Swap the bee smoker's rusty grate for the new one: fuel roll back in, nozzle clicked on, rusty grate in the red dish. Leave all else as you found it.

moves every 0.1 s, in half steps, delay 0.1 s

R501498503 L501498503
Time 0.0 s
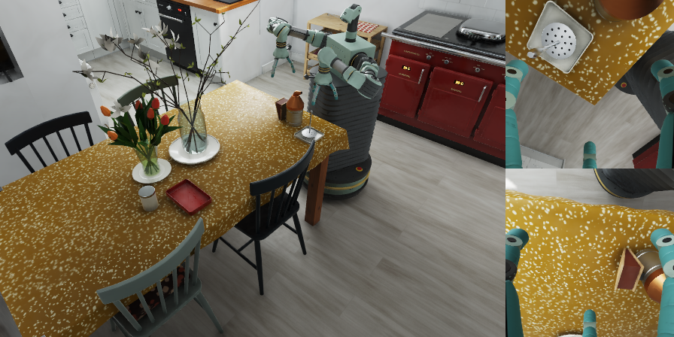C541 R536743766500600500537500407142t500418647i571541647m429541647e530698835 L589748692500600500463500593142t500582647i571459647m429459647e638710647

B500500504
B501501515
B502501531
B503502547
L503498499 B504503559
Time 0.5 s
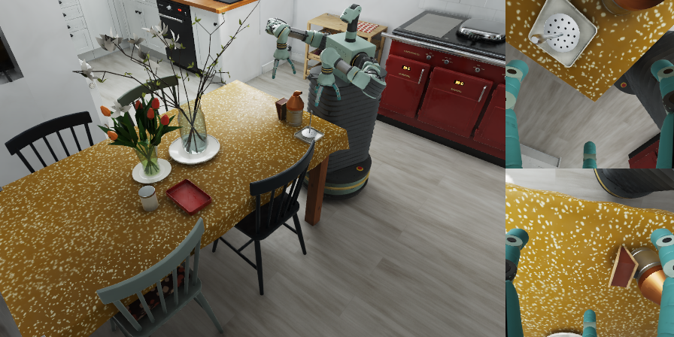C541 R538743757500600500544500410142t500418647i571541647m429541647e527698825 L596748687500600500456500590142t500582647i571459647m429459647e649710646

B504504568
B504503574
B505503577
B505503575
B504504569
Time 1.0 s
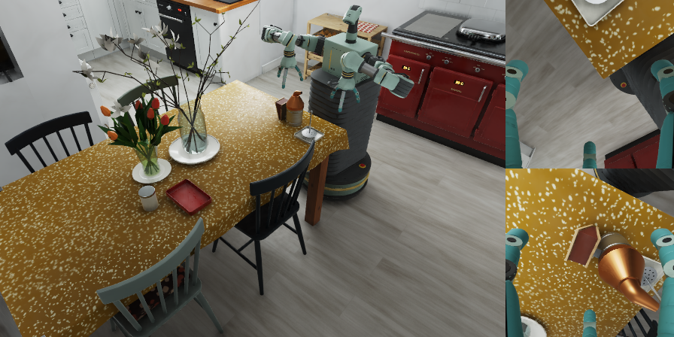C541 R548743728500600500566500425142t500418647i571541647m429541647e520698790 L622748675500600500434500575142t500582647i571459647m429459647e684710649

R501498503 B503503559
B503502547
B502501533
B501501517
hold
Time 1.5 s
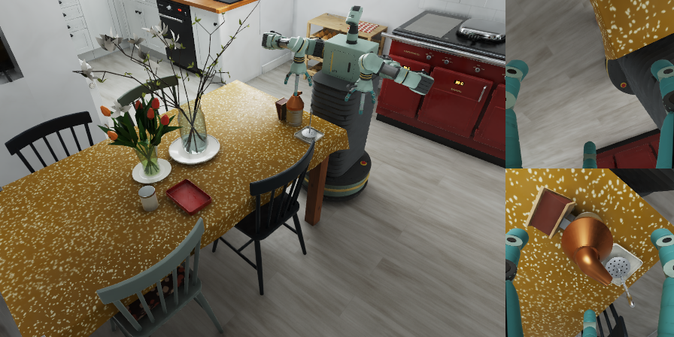C541 R558743712500600500576500435142t500418647i571541647m429541647e520698770 L639748671500600500424500564142t500582647i571459647m429459647e704710654

hold
hold
hold
R497500505498500499500t500502500i499499500m501499500 L487494508t500498500i498501500m502501500
R491504511t500510500i492495500m508495500 L469488518500502500500t500490500i491505500m509505500
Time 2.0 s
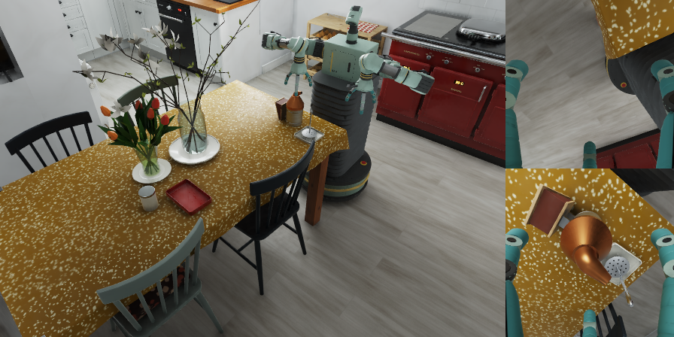C541 R558743712500600500576500435142t500419647i570541647m430541647e520698770 L639748671500600500424500564142t500581647i571459647m429459647e703710654

R485506516495502497500t500512500i490494500m510494500 L439480531500504500500t500488500i490506500m510506500
R481510518496502495500t500510500i491495500m509495500 L412472543500504500500t500489500i490506500m510506500
R477512523494502494500t500507499i491495499m509495499 L391468553500506500500t500493500i491505500m509505500
R472516527493502493500t500506500i491495500m509495500 L381466558500506500500t500494500i490506500m510506500
R466520533489504491500t500505500i491495500m509495500 L376470562499506502500t500495500i490506500m510506500
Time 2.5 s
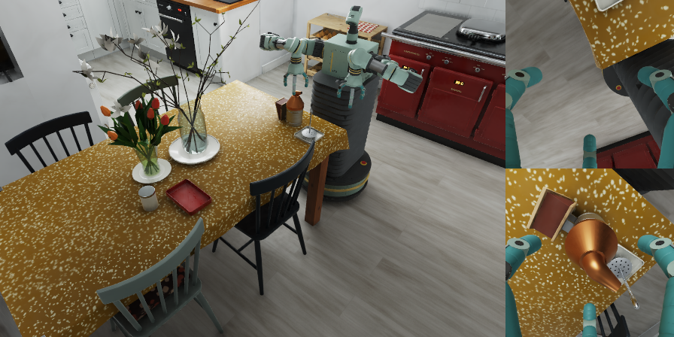C541 R554745716504600497575495435113t500434647i555532647m445532647e516702776 L620743679500600501426500567112t500566647i555468647m445468647e681704652

R462522535491504489500t500506500i490494500m510494500 L376472562499506502500t500494500i490505500m510505500
R458524539489504488500t500507500i490494500m510494500 L374476563499506502500t500493500i490506500m510506500
R456526541489504488500t500508500i491495500m509495500 L376478562500506500500t500492500i496502500m504502500e360482537
R458526539489504488500t500508500i496498500m504498500 L376482562500506500500t500492500i496502500m504502500
R461524537491504489500t500508500i497498500m503498500 L374484561499506502500t500492500i497502500m503502500
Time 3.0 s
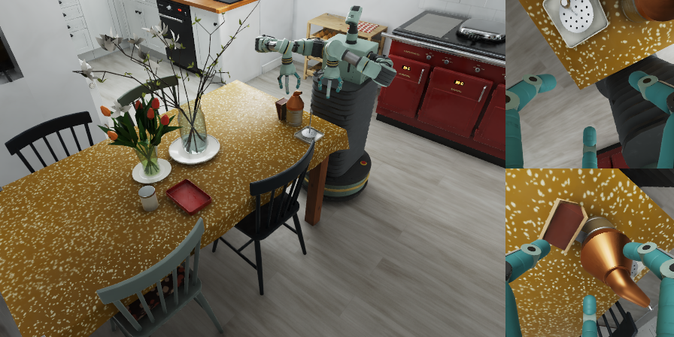C541 R545751723512599488572483433087t500445647i543525647m457525647e509711792 L593738693501600500429500570088t500555647i544474647m456474647e651699659

R464522534492504490500t500504500i499500500m501500500 L375488559499506502500t500503500i499501500m501501500
R467520531491504492500t500505500i486492498m514492498 L377490560499506502500t500493500i486508498m514508498
R474516526493504493500t500502500i499500500m501500500 L383494557501506503500t500497500i499501500m501501500
R481512521494502494500t500510499i490494498m510494498 L391496553501506503500e402498572
R486508515496502495500t500502500i506503501m494503501 L414498539t500498499
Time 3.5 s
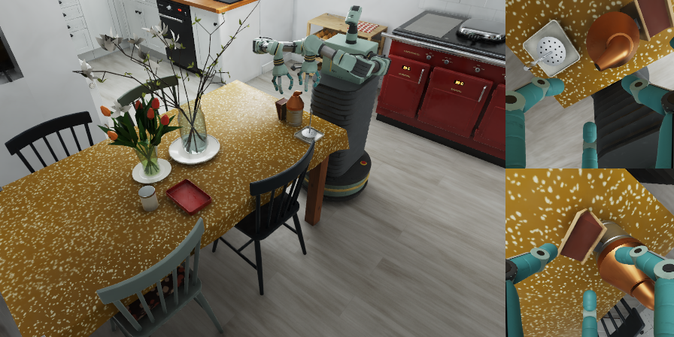C541 R538756730518597482569474432072t500453647i536521646m464521646e506718804 L566736705501600500432500573076t500549647i539478647m461478647e626695674

R491506511i505503500m495503500 L441500528499504502500
L471500515t500499500
R501500503
R502498501500500500500t500499500
hold
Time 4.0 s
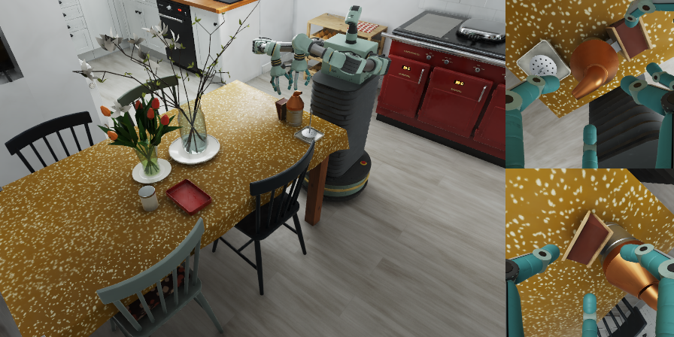C541 R536757731519596481568473432079t500453647i541524646m459524646e506719807 L558737709500600499433500575078t500548647i541477647m459477647e620695680

hold
hold
hold
R504496501 L506496502
R507494500 L506494502
hold
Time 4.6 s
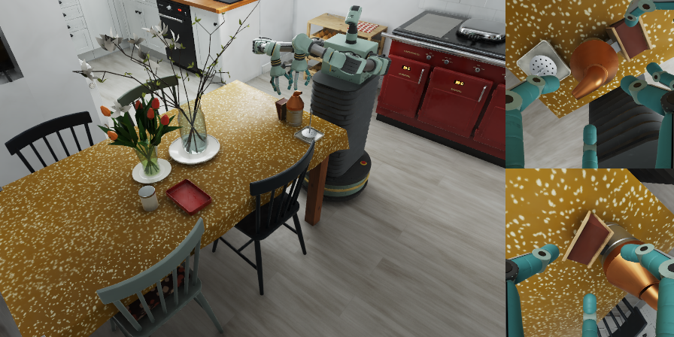C541 R536757731520596481568472432079t500453647i541524646m459524646e506719807 L558737709500600500433500575078t500548647i541477647m459477647e620695680

L504496501
hold
hold
R508504496t500508500i494496500m506496500 L504508501500498500500t500495500i496502500m504502500
R511510491500498500500t500512500i490494500m510494500 L506520499500496500500
R517518485t500512500i490494500m510494500 L504538498502492501500t500495500i496502500m504502500
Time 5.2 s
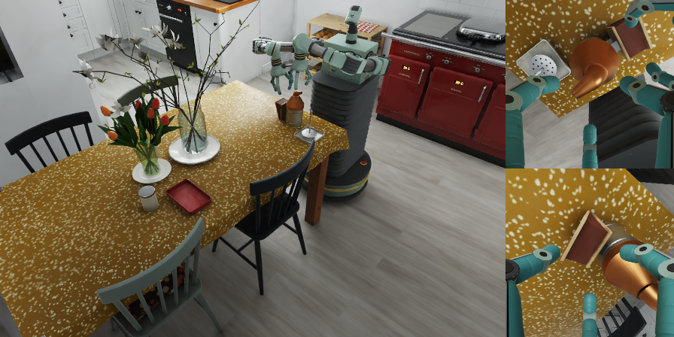C541 R537757730520596481568472433068t500459647i537521646m463521646e506720806 L558738709500600499433500574073t500544647i539478647m461478647e620695679

R518522480500496500500t500512500i490494500m510494500 L504550498502492501500t500495500i495503500m505502500
R519524479t500512500i490494500m510494500 L503556499t500495500i495503500m505503500
R519524479500496500500t500512500i490494500m510494500 L504554501t500494500i495503500m505503500
R518522483t500513500i490494500m510494500 L502546501t500494500i495503500m505503500
R516518487t500513500i490494500m510494500 L503536502t500494500i495503500m505503500
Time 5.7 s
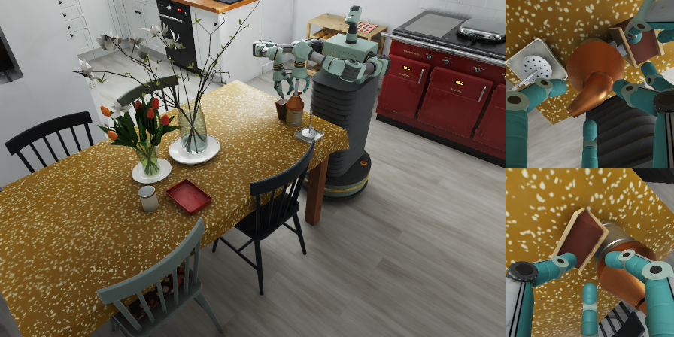C541 R540763726520596481570472434033t500478647i522513647m478513647e506723801 L558749709500600500430500572058t500536647i532482647m468481647e619704676

R511510491499498502500t500508500i490494500m510494500 L503520502t500494500i495503500m505503500
Rt500506500i491495500m509495500 L504508501t500494500i495503500m505503500
Rt500505498i495497498m505497498 Lt500500499i495503500m505503500
Rt500515493i485491491m515491491 Li495503500m505503500
Rt500503498i495498498m505498498 Li495503500m505503500
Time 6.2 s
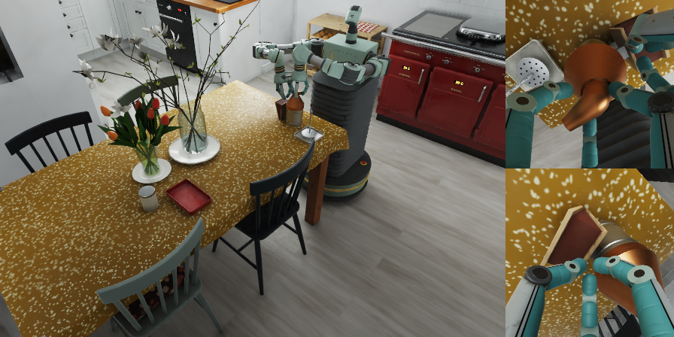C541 R541765725520596481571472435003t500492645i509505644m491505644e506724800 L558752709499600500430499572045t500534647i525486647m475486647e619706676

Rt500507496i489494494m511494494 Li495503500m505503500
R504498501t500508496i488493493m512493493 Lt500501500i495503499m505503499
R506504499t500496503i503502503m497502503 Li495503499m505503499
R509512497t500498501i501501501m499501501 Li495503500m505503500
R508518496t500496502i503502503m497502503 Li496502500
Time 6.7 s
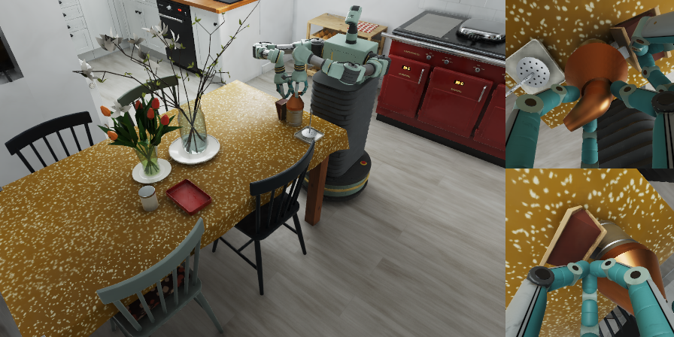C541 R542766724520596481571472435002t500491646i508504645m492504645e507724800 L558752709500600500430500572035t500536646i518490646m482490646e619706676

R507520497 Li496502500m504502500
R503520499i502501501m498501501 Li495503500m505503500
R502520501 Lm505503500
R502520501 Li496503500m504503500
R503520499 Li500500499m505503499
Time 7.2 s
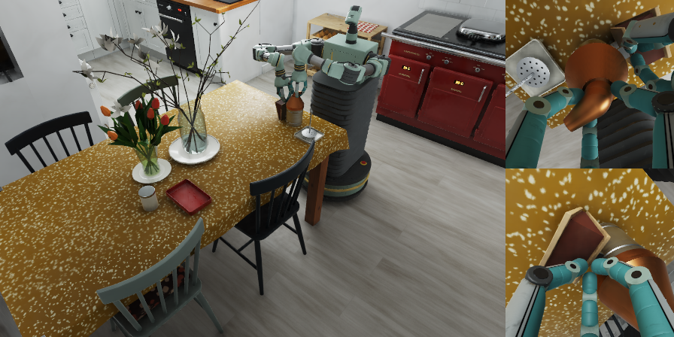C541 R542770724520596481571472435007t500489647i510506646m490506646e507727800 L558752709500600500430500572028t500536646i513492647m488493647e619706676

R504520501 Lt500487496i483510489m516510489
R503526502 Lt500473489i468518474m530518474
R502532501501500498500 Lt500470488i465520471m533519470
R502538501 Lt500474489i470517476m528516476
R503540499t500499501i501500501 L500494500t500473489i469518474m529518474
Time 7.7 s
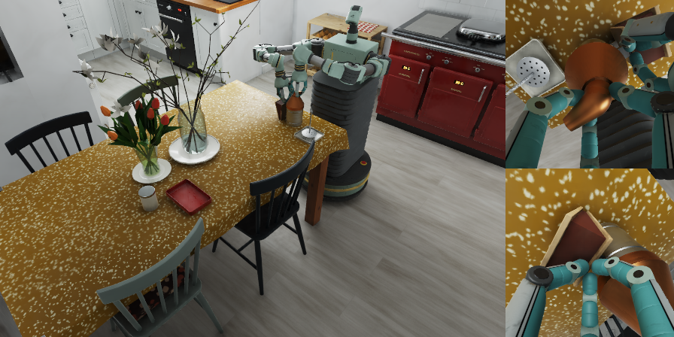C541 R542771724520596479571471436006t500491646i510506645m490506645e506728800 L558752709499600500430499572022t500533646i511493646m491494645e619706676

Rt500503499i496497498m505497498 L501490498t500473488i468519472m530518473
Rt500507496i490493495m510493494 L501484498t500472488m531519472
R503536502t500511494i485490491m515490491 L502480497t500471487i467520470m532519471
R504534505t500510494i486490492m514490492 L504474498i466521469m532520469
R503532507t500510494i486490492m514489492 L505470496t500470486m533520469
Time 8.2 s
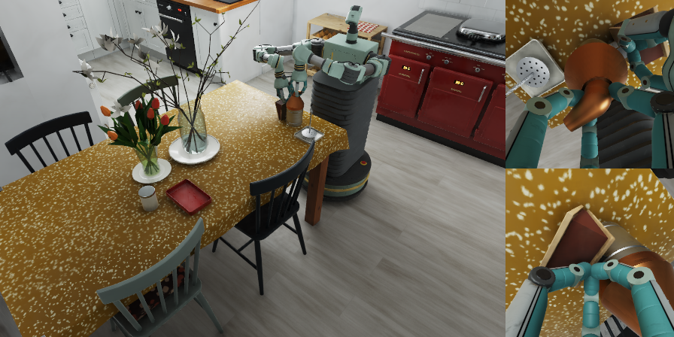C541 R542772723520596479571471436000t500495643i506506641m494506642e506729800 L558750709499600500430499572022t500533645i511493646m491494645e619705676

R503532507t500510494i486489492 L505478496t500472488i469519473m530518473
R503530507t500511493i485489491m516489490 L502480497i468520472
R503518507t500512493i484488490m517488490 L501476498t500475490i472518477m527517477
R503504507t500513492i483488489m517488489 L500472500
R504486505i483487488m518487488 L502466501t500472487i468520472m531519472e500482507
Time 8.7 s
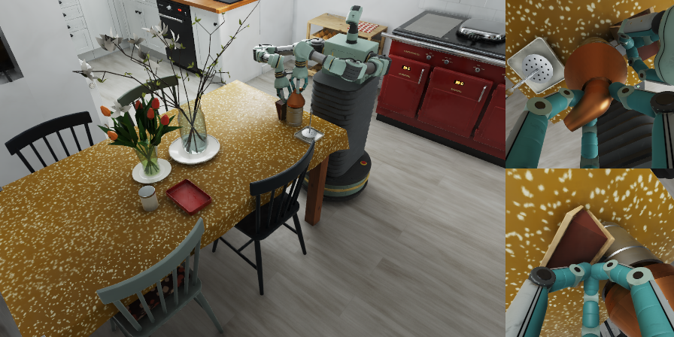C541 R542772724520596480571471436000t500495643i505505642m495505642e506729800 L559745708500600500430500571022t500533646i511493646m491494645e620701677

R504472505 L503466502t500468485i465522467m534520468e497484508
R503470502t500512492i484490489m516489489 L503474502t500465482i463523462m536522463
R504476501t500494503i504502504m495502504 L506484502500500500500
R504488501 L504494501
Rt500496502i504502503m496502503 Li463524462
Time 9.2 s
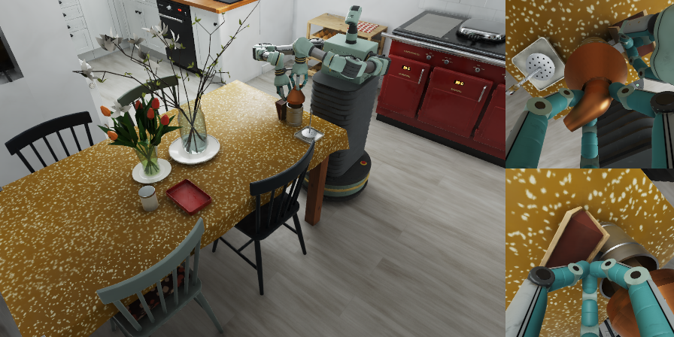C541 R542768724521596481571472435003t500490646i508505645m492504646e506726800 L559741708500600500430500572021t500532645i511493646m491494645e620699678

hold
hold
hold
R503488502t500492500i507504500m493504500 L504484501t500467484i464523465m535521466
R501478503t500483500i514508500m486509500 L508468498t500469485i466523467m533520468
R499466504t500476500i521512500m480512500 L522446493t500470486i466522468m533520469
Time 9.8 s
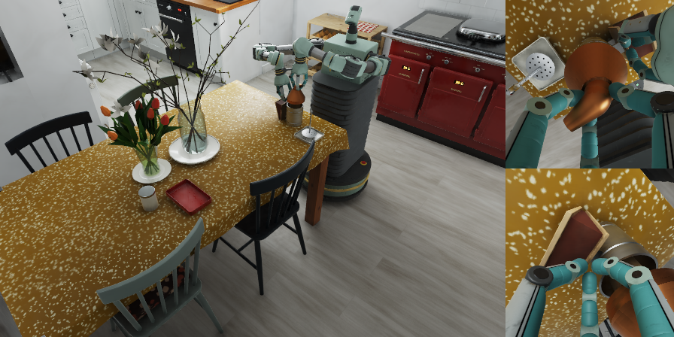C541 R542767724521596481571472435014t500485647i513507646m487507647e506725800 L559740708500600500430500571021t500532645i511493646m491494645e620697678

R496458507t500474500i524514500m476514500 L544438484i467522469m532519470
R496448507t500477500i522512500m478512500 L575450470t500471487i468522470m532519471
R497442505501498503500 L602472457i468522471m531519472
R508444496503492507500 L618490448e596510431
R520452484508484510500i503502500 L623496447
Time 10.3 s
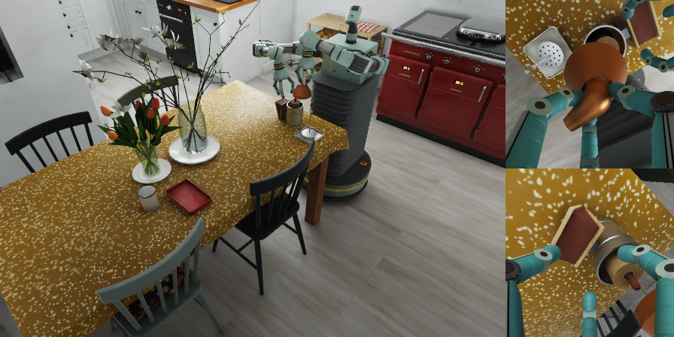C541 R540757726520596481571472435080t500452647i541523646m459523647e507719800 L571731703500600500430500572022t500533645i511493646m491494645e634692670

R534464474510478514500m499501500 L623498447
R538472468511474517500 L622498449
R546482463511470519500 L622498449
R548490460511470519500 L622498449t500472487i469522472m530519473
R547494461510472518500 L622498449
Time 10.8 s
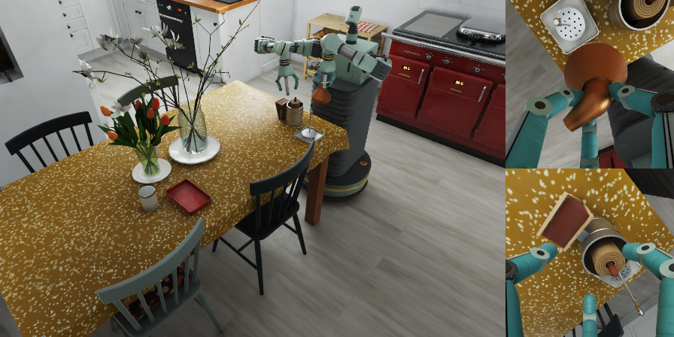C541 R547751719512599491584485448083t500450647i543525647m457525647e512709784 L598731691500600500430499572022t500533645i511493646m491494645e659694658

R542496465509476515500 L622496449e624514476
R535496473508480513500 L622496449
R529498478507482512500 L620496449
R521498483503486509500 L613498452
R515498488503490507500 L602498457
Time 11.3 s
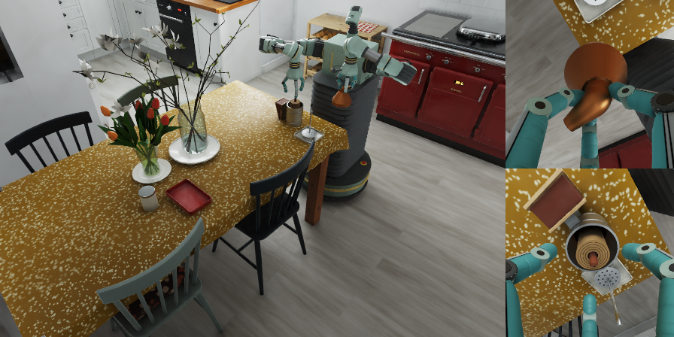C541 R555751712502600499593498462083t500450647i543525647m457525647e518703772 L624731679500600501430499572022t500533645i511493646m491494645e688697655

R509498494 L580498469
L555496479
L527496492
hold
hold
